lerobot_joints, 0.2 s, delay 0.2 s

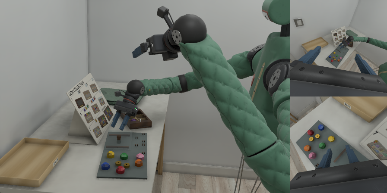R joints 58 36 -66 110 -118 62 7, 769 23 120, 32 55 -77, 86 -51 -1, 44. L joints 20 69 26 120 -62 78 -16, 572 468 568, 50 -76 -41, -83 -56 2, 110. Torso joints 684. Base. Camera 477 1511 758, 10 -95 -30, -99 -12 3
{"right_j1.pos": 57.8, "right_j2.pos": 35.8, "right_j3.pos": -66.4, "right_j4.pos": 109.9, "right_j5.pos": -118.1, "right_j6.pos": 61.7, "right_j7.pos": 7.4, "right_grip.pos": 40, "left_j1.pos": 19.8, "left_j2.pos": 68.9, "left_j3.pos": 25.7, "left_j4.pos": 119.8, "left_j5.pos": -61.8, "left_j6.pos": 77.7, "left_j7.pos": -15.7, "left_grip.pos": 100, "t1.pos": 684.5, "forward.pos": 0.0, "left.pos": 0.0, "turn_left.pos": 0.0}

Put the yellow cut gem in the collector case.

{"right_j1.pos": 57.7, "right_j2.pos": 27.3, "right_j3.pos": -68.2, "right_j4.pos": 105.7, "right_j5.pos": -125.8, "right_j6.pos": 63.2, "right_j7.pos": 14.2, "right_grip.pos": 40, "left_j1.pos": 19.9, "left_j2.pos": 69.0, "left_j3.pos": 25.7, "left_j4.pos": 119.9, "left_j5.pos": -61.8, "left_j6.pos": 77.6, "left_j7.pos": -15.6, "left_grip.pos": 100, "t1.pos": 684.3, "forward.pos": 0.0, "left.pos": 0.0, "turn_left.pos": 0.0}
